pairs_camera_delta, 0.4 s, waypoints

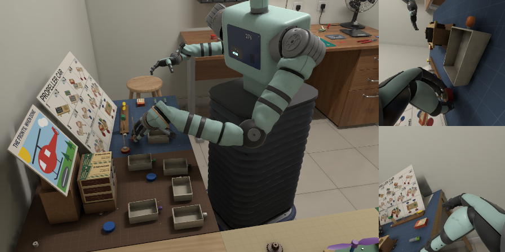R -133 -264 1484, -8 75 -66, -99 0 12, 81, tips 13 -10 103, 18 89 104, 3 90 105. L -195 40 1117, -58 72 39, 17 57 -80, 23, tips 12 -22 104, 18 -60 106, 3 -56 105. Base. Camera 637, -1 -85 -52

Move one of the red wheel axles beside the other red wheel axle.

R: position x=+0 y=+0 z=+0 | L: position x=-1 y=+7 z=+5 grip=-15 thumb thumb_x=+0 thumb_y=-3 thumb_z=-1 index index_x=+0 index_y=+3 index_z=-1 middle middle_x=+0 middle_y=+2 middle_z=-1 | base forward=+0 left=+0 turn_left=+0.0
